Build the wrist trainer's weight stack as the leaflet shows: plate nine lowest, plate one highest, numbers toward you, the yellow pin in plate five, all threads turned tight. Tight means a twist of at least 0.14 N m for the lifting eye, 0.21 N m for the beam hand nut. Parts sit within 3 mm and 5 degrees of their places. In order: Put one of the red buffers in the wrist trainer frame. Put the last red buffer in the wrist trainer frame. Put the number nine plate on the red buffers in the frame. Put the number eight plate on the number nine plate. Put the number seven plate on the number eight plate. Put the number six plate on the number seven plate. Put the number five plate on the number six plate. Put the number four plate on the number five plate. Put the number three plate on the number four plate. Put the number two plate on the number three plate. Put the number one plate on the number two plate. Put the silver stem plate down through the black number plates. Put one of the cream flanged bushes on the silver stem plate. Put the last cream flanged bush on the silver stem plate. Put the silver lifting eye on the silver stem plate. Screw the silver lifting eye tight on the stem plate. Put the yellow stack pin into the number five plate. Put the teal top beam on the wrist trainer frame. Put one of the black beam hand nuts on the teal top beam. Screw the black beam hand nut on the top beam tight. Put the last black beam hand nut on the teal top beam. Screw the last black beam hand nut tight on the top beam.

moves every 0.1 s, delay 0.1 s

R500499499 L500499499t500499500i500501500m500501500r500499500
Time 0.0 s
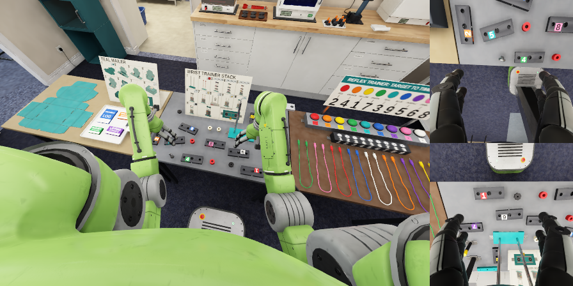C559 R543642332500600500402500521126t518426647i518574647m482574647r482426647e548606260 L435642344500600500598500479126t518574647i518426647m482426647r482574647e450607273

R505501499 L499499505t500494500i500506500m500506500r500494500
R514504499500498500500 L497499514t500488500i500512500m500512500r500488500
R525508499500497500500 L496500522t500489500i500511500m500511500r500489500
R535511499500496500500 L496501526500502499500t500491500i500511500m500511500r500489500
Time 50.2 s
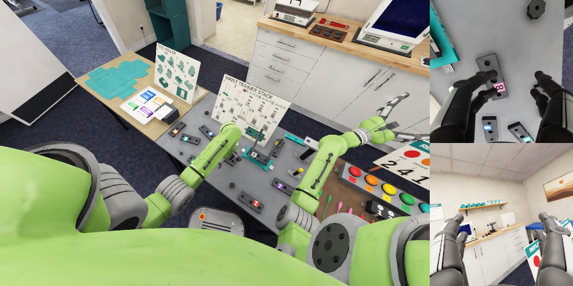C559 R664589327590463522531522407126t518426647i518574647m482574647r482426647e562625253 L516682335501600501423501437064t519566646i518485647m482485647r482565646e467618274

L493515503500486500500
L496515502500492500500
L498510500
hold
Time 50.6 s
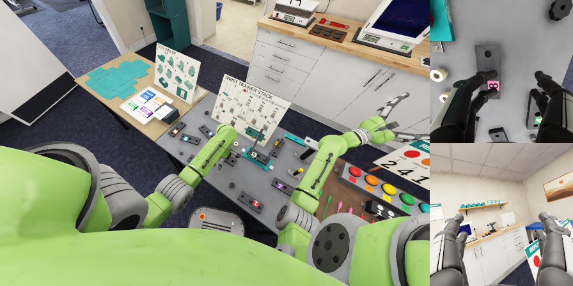C559 R664589327590463522531522407126t518426647i518574647m482574647r482426647e562625253 L513688337501600500440500420064t519566646i518485647m482485647r482565646e466620275

hold
hold
L499500499
Lt500489500i500490500m500490500r500492500
Lt500471502i500488501m500488501r500482503
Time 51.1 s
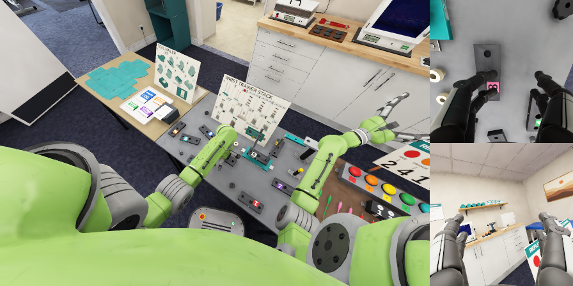C559 R664589327590463522531522407126t518426647i518574647m482574647r482426647e562625253 L513689337501600500440501420064t519565646i518485647m482485647r482564646e466620275

Lt500469501i500483503m500483503r500482502
Lt500475500i500483502m500483502r500483501
Lt500478499i500483501m500483501r500483499
Lt500481499i500482500m500482500r500484500
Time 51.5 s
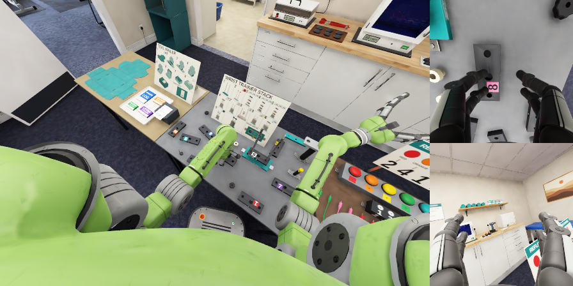C559 R664589327590463522531522407126t518426647i518574647m482574647r482426647e562625252 L513689337501600500440501420049t519530648i518466649m482466649r482543648e466620275

Lt500486499i500482499m500482499r500487500
Li500482498m500482498r500488500
Li500484498m500484498r500488500
Li500488498m500488498r500488499
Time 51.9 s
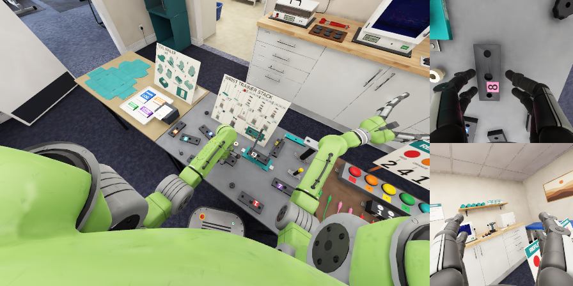C559 R664589327590463522531522407126t518426647i518574647m482574647r482426647e562625253 L513689337501600500440501420053t519513647i518444648m482444648r482526648e466620275

Lr500489499
hold
hold
Lm500499500r500498499
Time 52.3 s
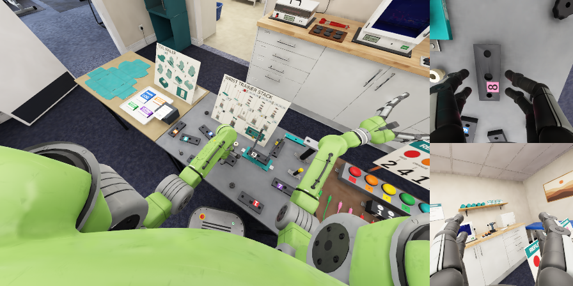C559 R664589327590463522531522407126t518426647i518574647m482574647r482426647e562625253 L513689337501600500440501420062t519513647i518435647m482435647r482514647e466620275

hold
L500500500
hold
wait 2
L500505499
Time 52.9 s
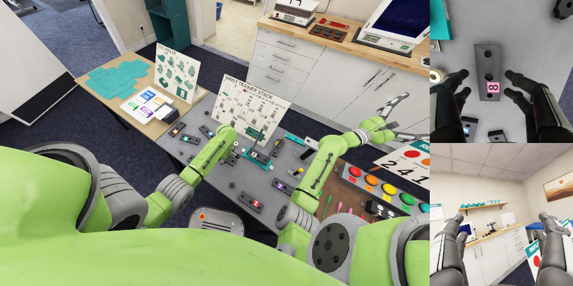C559 R664589327590463522531522407126t518426647i518574647m482574647r482426647e562625252 L513689337501600500440501420062t519513647i518435647m482434647r482513646e467620275

L500511499
L500513499
L500511500501500500500
L500508500
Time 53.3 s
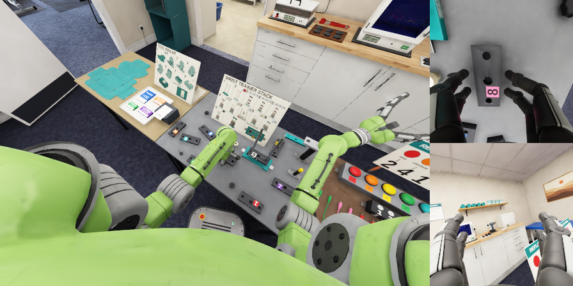C559 R664589327590463522531522407126t518426647i518574647m482574647r482426647e562625253 L513694337500600500440500420062t519513647i518435647m482434647r482513646e467621276

L500506499
L499504499
L499501499
hold
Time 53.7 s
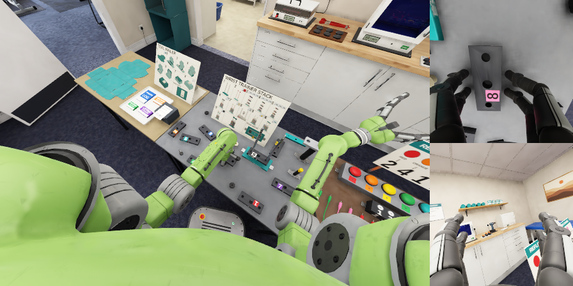C559 R664589327590463522531522407126t518426647i518574647m482574647r482426647e562625253 L514696337500600501440501420062t519513647i518435647m482434647r482513646e467622276

Lt499500500
Lt500497500i500503500m500503500r500498500
Lt500495500i500505500m500505500r500496500
Lt500495500i500505500m500505500r500496500
Lt500495500i500505500m500505500r500495500
Lt500495500i500505500m500505500r500495500
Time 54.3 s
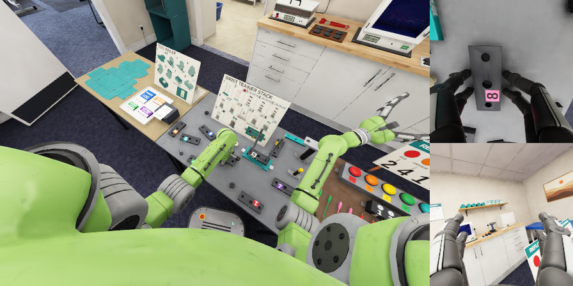C559 R664589327590463522531522407126t518426647i518574647m482574647r482426647e562625253 L514696337500600501440501420051t518507647i518440647m482440647r482509646e467622276

Lt500497500i500505500m500505500r500495500
Lt500501500i500505500m500505500
Lt500494497i500509501m500508501r500493497
Lt500483491i500528500m500527500r500477487
Lt500473483i500545495m500545495r500465475
Lt500471481i500551492m500550492r500462471
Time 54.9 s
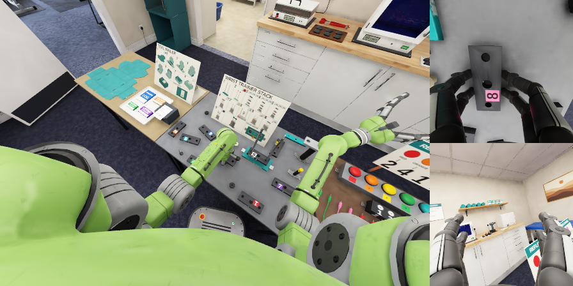C559 R664589327590463522531522407126t518426647i518574647m482574647r482426647e562625253 L513696337500600501440501420045t518505646i518444646m482444647r482505646e467622276

hold
Lt500473482
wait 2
L499491499e500500500
L499482499e499498500
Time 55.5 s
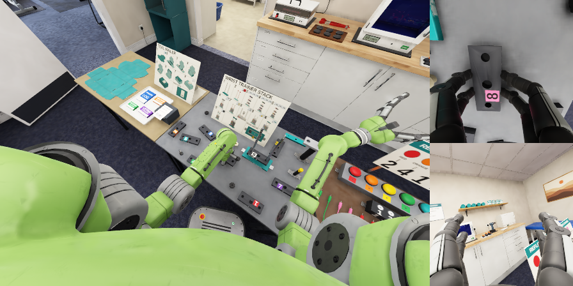C559 R664589327590463522531522407126t518426647i518574647m482574647r482426647e562625253 L513696337501600501440501420043t518504646i518445647m482445647r482504646e467622275

L500470501e500494500
L501459501500500499500
L503451504499499497500
L506446509498499496500
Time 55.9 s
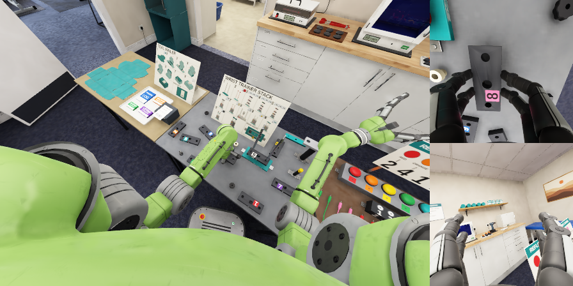C559 R664590327590463522531522407126t518426647i518574647m482574647r482426647e562625252 L513687337501600501440501420043t518504646i518445647m482445647r482504646e466620274

L509441515497499494500
L512437520496500492500
L513434522495500491500
L514433522495499490500
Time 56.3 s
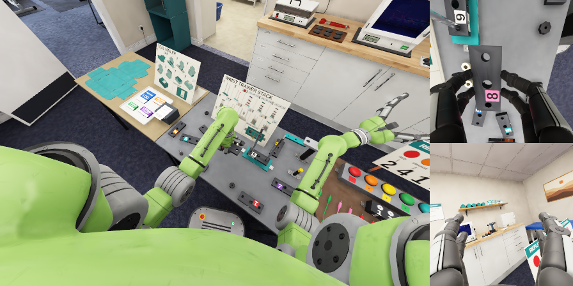C559 R664590327590463522531522407126t518426647i518574647m482574647r482426647e562625252 L517665342508600496441502420043t518504646i518445647m482445647r482504646e469611281

L515434522495499490500
L516435521496499490500
L519438519496500491500
L523442515496500492500e514467528
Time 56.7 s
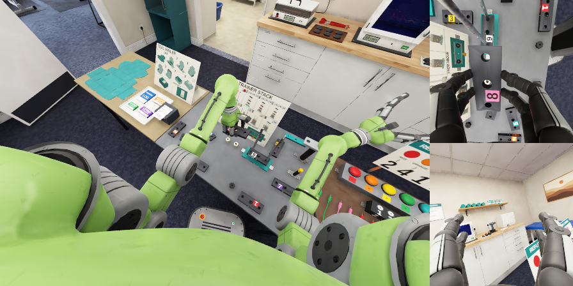C559 R664590327590463522531522407126t518426647i518574647m482574647r482426647e562625252 L524639350521597489442503419043t518504646i518445647m482445647r482504646e473595292

L527452508497500495500e517476524
Re501501501 L530463501499500499500e519478516
L535472492501501503500t500474483r500464473
L540477483503501506500e529484501
